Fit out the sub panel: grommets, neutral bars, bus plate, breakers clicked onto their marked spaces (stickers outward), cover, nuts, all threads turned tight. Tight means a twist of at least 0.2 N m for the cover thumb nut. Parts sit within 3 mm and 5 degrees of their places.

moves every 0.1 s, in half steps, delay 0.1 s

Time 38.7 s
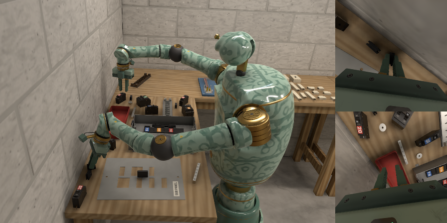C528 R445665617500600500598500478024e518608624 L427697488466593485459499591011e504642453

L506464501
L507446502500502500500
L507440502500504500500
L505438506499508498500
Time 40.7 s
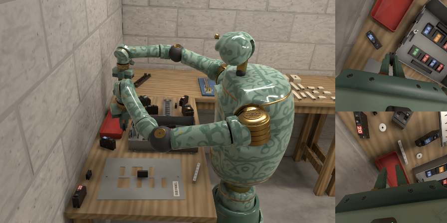C528 R445665617500600500598500478024e518608624 L458669527494597525597500526011e502637457

L525514529498538501500
L517530515497522500500
L506542505500508500500
L501538502500502500500
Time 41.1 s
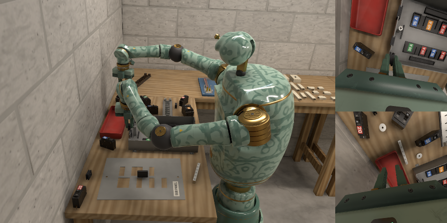C528 R445665617500600500598500478024e518608624 L463674533500597524600500500011e503638463

L502524499
L502508499
L502502499
hold
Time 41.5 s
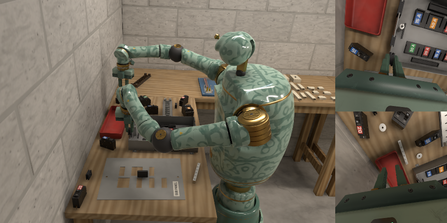C528 R445665617500600500598500478024e518608624 L463678533500597524600500500011e504642463

L500500500
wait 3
L502502499
L500506497501500502500
L499508498
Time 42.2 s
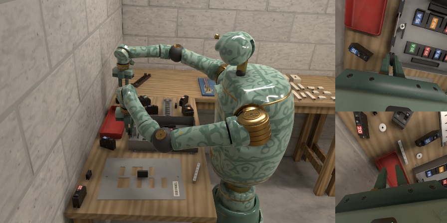C528 R445665617500600500598500478024e518608624 L463679533500597524600500500011e504642463

L499510498
L500510500503500500500
L500510500
L500508500
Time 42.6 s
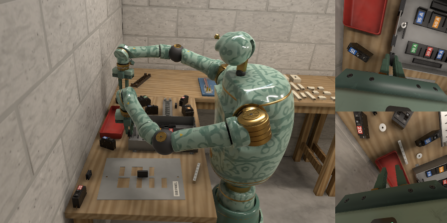C528 R445665617500600500598500478024e518608624 L463681533500597525600500500011e505644463

L501508504
L502508506
L502510509
L502512509503500500500
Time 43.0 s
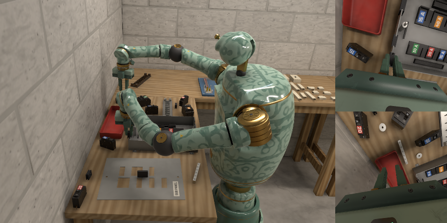C528 R446665617500600500598500478024e518608624 L462683533499597525600501500011e505645463

L502514509507500499500
L502518506513500500500
L500500503498500501500
hold
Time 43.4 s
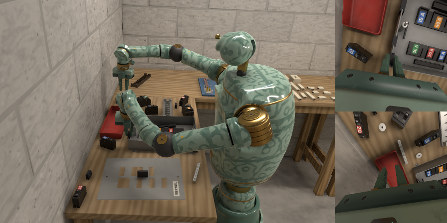C528 R446665617500600500598500478024e518608623 L462683532499596529600501501011e505646461

hold
hold
L499498498
L499498498500500500500
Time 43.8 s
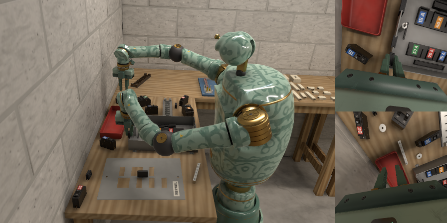C528 R446665618500600500598500478024e518608624 L462683533499597526600501500011e505645463

L499500498
L499504498
L498506497
L499506498
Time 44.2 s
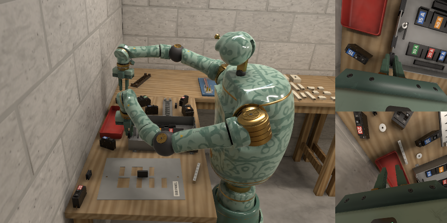C528 R446665617500600500598500478024e518608624 L462684533499597526600501500011e505645463

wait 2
L498504497
L499500496
L499496496
L499490493
L501488494
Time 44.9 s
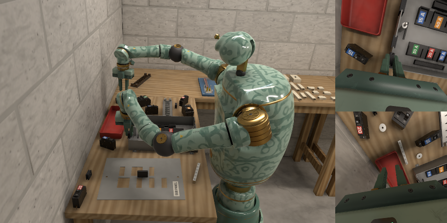C528 R445665617500600500598500478024e518608624 L462684533500597526600500500011e505645463

L500494500
L501504504
L501508507499500498500
L502510509
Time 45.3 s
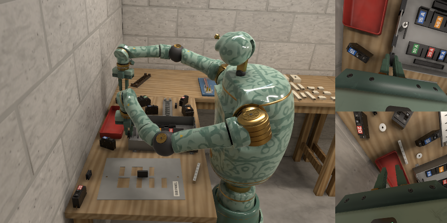C528 R445665617500600500598500478024e518608624 L462683533499597525600501501011e505645463

L502512509503500500500
L501516507507500499500
L498500501500500500500
hold
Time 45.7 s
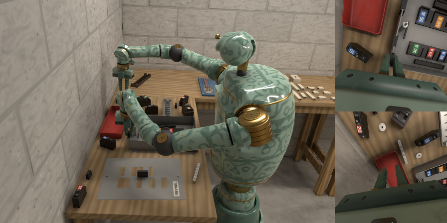C528 R446665617500600500598500478024e518608623 L462683533499597526600501501011e505645463

hold
hold
hold
hold
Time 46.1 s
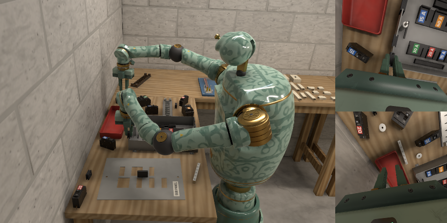C528 R446665617500600500598500478024e518608624 L462683533499597524600500501011e505644463

L500502503
L500506503
L500510503
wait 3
L500508503
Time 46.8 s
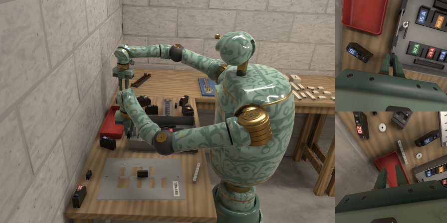C528 R446665617500600500598500478024e518608624 L462683533499597524600501501011e505645463

L501502502
L502498503503500500500
L502496503
L504498505
L503502508502502499500
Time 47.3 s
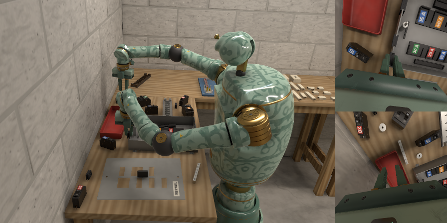C528 R445665617500600500598500478024e518608624 L462683533499597525600501501011e505645463

L503506510
L504512512
L503516513504500499500
L500500503500500500500
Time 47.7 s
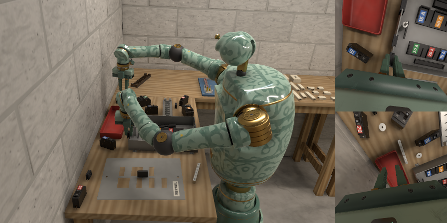C528 R446665617500600500598500478024e518608623 L462683533499597525600501500011e505644464

hold
hold
hold
hold
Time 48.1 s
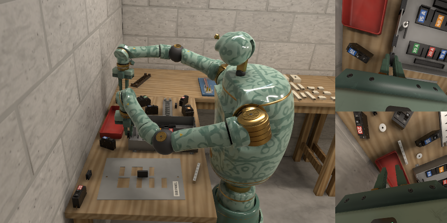C528 R446665617500600500598500478024e518608624 L462683533500597524600501500011e505644464

hold
L501506504
L501508504
L501510504
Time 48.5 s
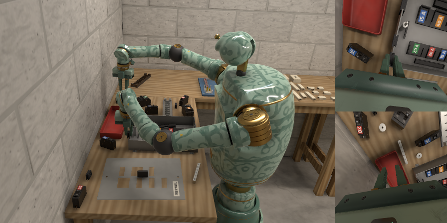C528 R446665617500600500598500478024e518608624 L462683533499597524600501500011e505644464

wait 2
L502508503
L504502505
L504498505503500498500
L505494506
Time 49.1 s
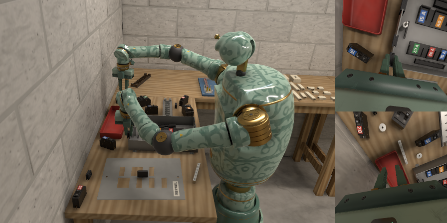C528 R445665617500600500598500478024e518608624 L462683533499597524600501500011e505644463

L506498508
L506502511
L505506514504500499500
L504512515
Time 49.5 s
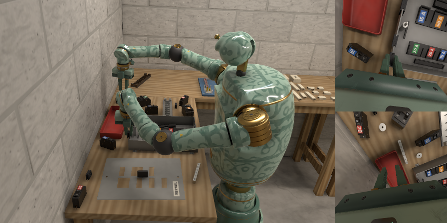C528 R445665617500600500598500478024e518608624 L462683533499597524600501500011e505644464

L505516516504500499500
L500500503500500500500
hold
hold
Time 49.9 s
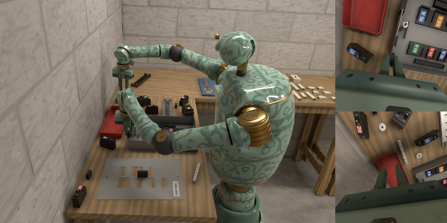C528 R445665617500600500598500478024e518608624 L462683533499597524600501500011e505644464

hold
hold
hold
L502504503
L502508503
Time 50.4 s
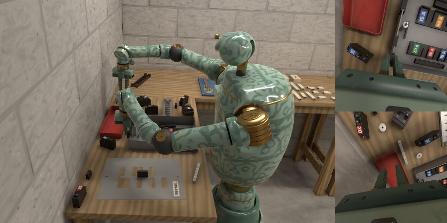C528 R445665617500600500598500478024e518608624 L462683533499597524600501500011e505644464

L501510504
hold
hold
L502508503
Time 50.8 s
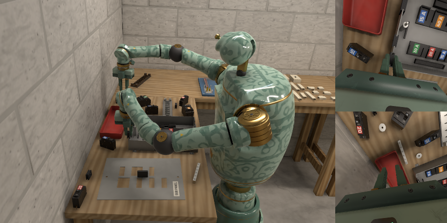C528 R446665617500600500598500478024e518608624 L462683533499597524600501500011e505644464

L504504505
L505500506
L507496509
L507496512504500499500
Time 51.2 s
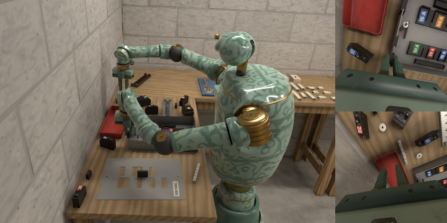C528 R445665617500600500598500478024e518608624 L462683533499597524600501500011e505644463

L507500512
L507504515
L506508518
L506514521
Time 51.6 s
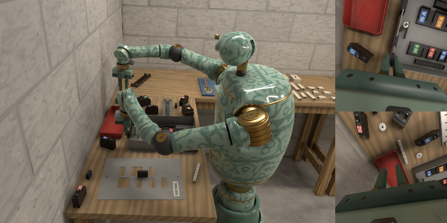C528 R445665617500600500598500478024e518608623 L462683533499597524600501501011e505644464

L500500503500500500500
hold
hold
hold
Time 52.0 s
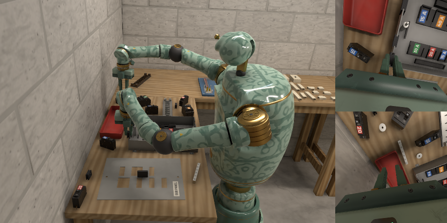C528 R446665618500600500598500478024e518608624 L462683533499597523600501500011e505644464

hold
hold
L502504506
L502508506
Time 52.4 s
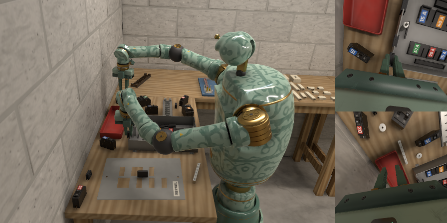C528 R446665617500600500598500478024e518608624 L462683533499597523600501500011e505644464

L501510504
hold
hold
L505498504516500498500
L507486502526500498500
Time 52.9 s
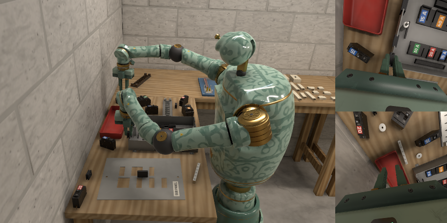C528 R446665617500600500598500478024e518608624 L462683533499597524600501500011e505644464

L507480499509500498500
L507480499487500500500
L504492499486500501500
hold
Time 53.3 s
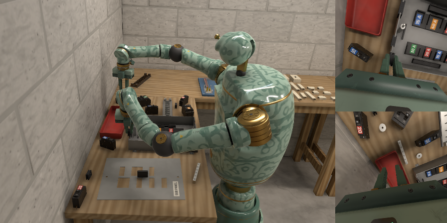C528 R446665618500600500598500478024e518608624 L463680533499596527600501500011e504644461

L499502496
hold
hold
hold
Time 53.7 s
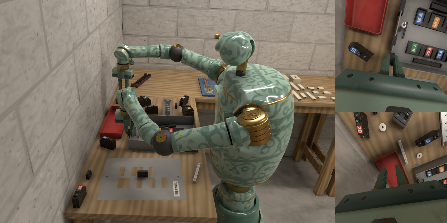C528 R445665617500600500598500478024e518608624 L463680532499596526600501501011e504644461

L502502499499500498500
L502506499
L502508499
L500510500
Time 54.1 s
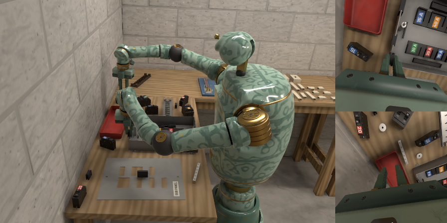C528 R445665617500600500598500478024e518608624 L463681532500597526600500501011e504644462

L500510503
L502510506
L502508506
L502508506
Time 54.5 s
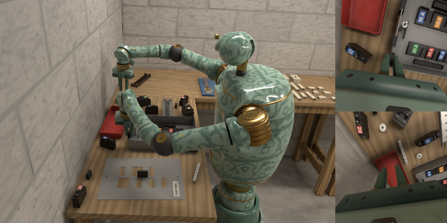C528 R445665617500600500598500478024e518608624 L463683533500597526600500501011e505645462

L501508502504500499500
L501512502510500500500
L500516500513500500500
L502520499512500499500
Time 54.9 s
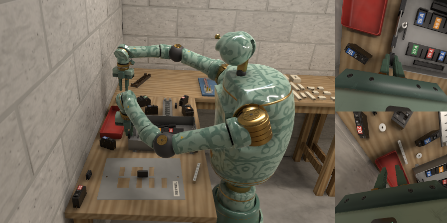C528 R446665617500600500598500478024e518608624 L463683533499595530600500501011e505646462

L498500501497500500500
hold
hold
hold
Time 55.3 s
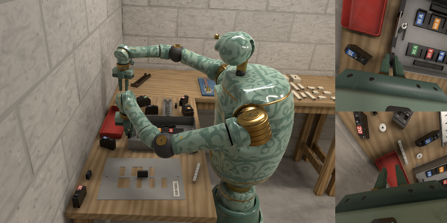C528 R445665618500600500598500478024e518608624 L462684533500595530600500500011e505646461

hold
hold
L499504498
L499508498
L499508498
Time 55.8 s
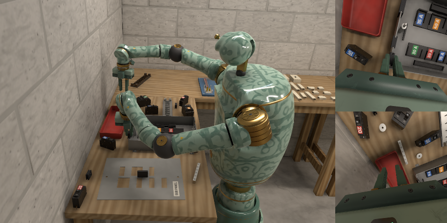C528 R446665617500600500598500478024e518608624 L462684533500595530600500500011e505647461

hold
hold
hold
L500500497503500500500
L501498494510500500500
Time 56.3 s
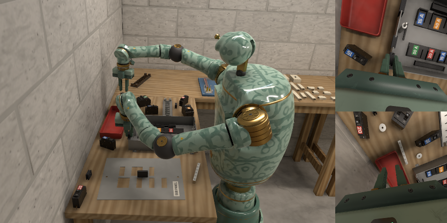C528 R446665617500600500598500478024e518608624 L462685533500595530600500500011e505647461

L501496492514500502500
L501500492510500503500
L501506492503500500500
L502512493
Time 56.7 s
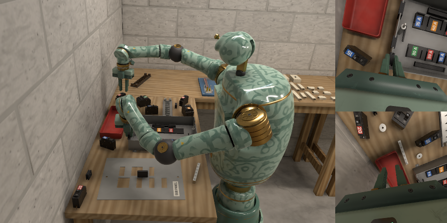C528 R445665618500600500598500478024e518608624 L462684533499592539600501500011e507651457

L502516493
L502516493
L501514492
L499516493
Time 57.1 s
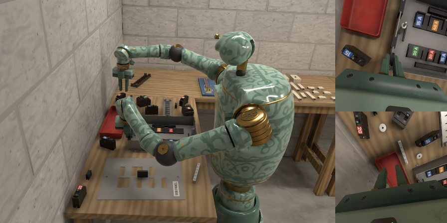C528 R445665618500600500598500478024e518608624 L463686533499592539600501500011e507652457

L499516493
L501514492
L501512492
hold
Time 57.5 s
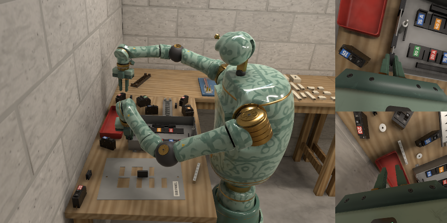C528 R445665618500600500598500478024e518608624 L463689533499592539600501500011e508653457

hold
hold
L500498497500500500500
hold
hold
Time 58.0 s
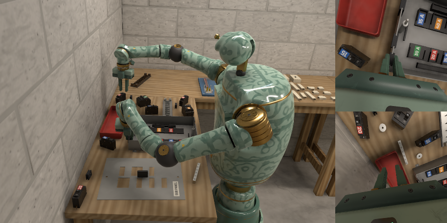C528 R445665617500600500598500478024e518608624 L463689533499592539600501500011e508653457

hold
L502498499500500500500
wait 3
L502500499500500500513
L502502496
L499504493497500500500
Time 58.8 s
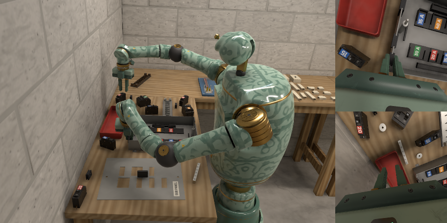C528 R445665617500600500598500478024e518608624 L463689533499592539600501500011e508653457

L501502494
hold
hold
L500496500
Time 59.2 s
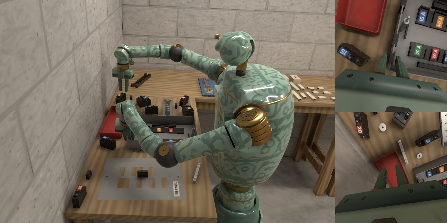C528 R445665617500600500598500478024e518608624 L463690532499592538600501500024e508653457

L500474500
L500450497
L495430486496500501500
L484422469491500505500
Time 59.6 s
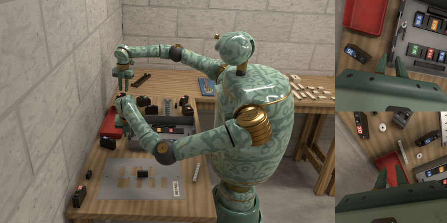C528 R445665617500600500598500478024e518608624 L462683531499593538600501500024e506650456

L468438439482502509500
L453464410473504514500
L441484391468504517500
L434492382466502521500
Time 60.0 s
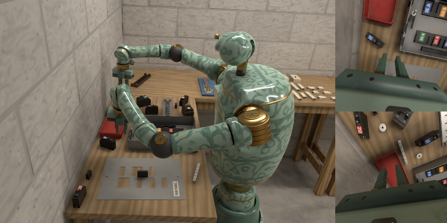C528 R445665617500600500598500478024e518608624 L454671516492597523600509498024e503639452

L431494379466502521500
L434492379466504521500
L437492387466504521500
L443494397470504520500
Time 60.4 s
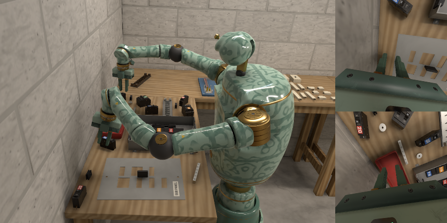C528 R445665617500600500598500478024e518608624 L439670490477597499597523491024e502634444

L455496419478502517500
L469504440484502512500
L483520468489502509500
L490534487
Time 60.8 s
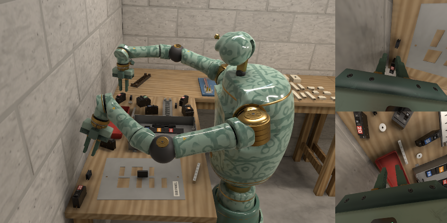C528 R445665617500600500598500478024e518608624 L430670474466593485594532485024e503634439

L495532496
L500518500
L503506500
hold
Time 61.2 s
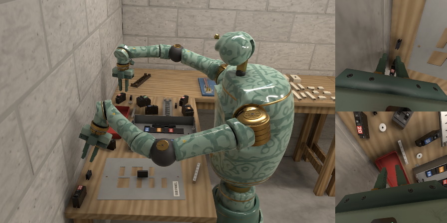C528 R445665617500600500598500478024e518608624 L429676473465592484593532484024e504637439

hold
L497526502500498500510
L495554504
L496568505
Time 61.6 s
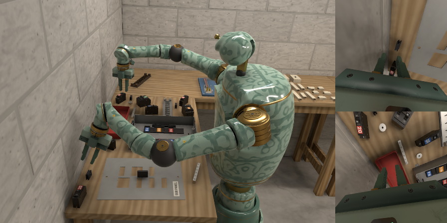C528 R446665617500600500598500478024e518608624 L428680474465592483593532485034e504638439

L496570505
L498560504
L500546500
L502524499
